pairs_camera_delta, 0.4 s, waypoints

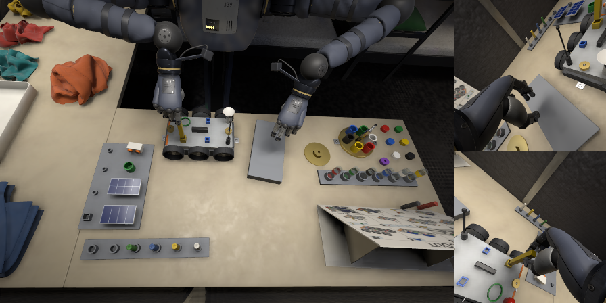R -151 -101 664, -7 49 87, -1 87 -49, 2, tips 15 35 123, 16 59 125, 7 45 63, -10 42 56, -22 41 51. L 176 -73 739, -7 46 89, 42 -79 44, 32, tips 15 -23 124, 24 -70 125, 6 -70 125, -10 -40 66, -21 -39 60. Base. Camera 744, 6 -46 -89

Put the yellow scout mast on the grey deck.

R: position x=+0 y=+2 z=+4 rotation rx=+0.3 ry=+0.3 rz=+0.1 grip=-2 thumb thumb_x=+1 thumb_y=+13 thumb_z=-4 index index_x=+1 index_y=-11 index_z=-4 middle middle_x=+0 middle_y=+0 middle_z=+0 ring ring_x=+0 ring_y=+0 ring_z=+0 little little_x=+0 little_y=+0 little_z=+0 | L: position x=+0 y=+0 z=+0 grip=-1 thumb thumb_x=+0 thumb_y=+0 thumb_z=+0 index index_x=+0 index_y=+0 index_z=+0 middle middle_x=+0 middle_y=+0 middle_z=+0 ring ring_x=+0 ring_y=+0 ring_z=+0 little little_x=+0 little_y=+0 little_z=+0 | base forward=+0 left=+0 turn_left=+0.0
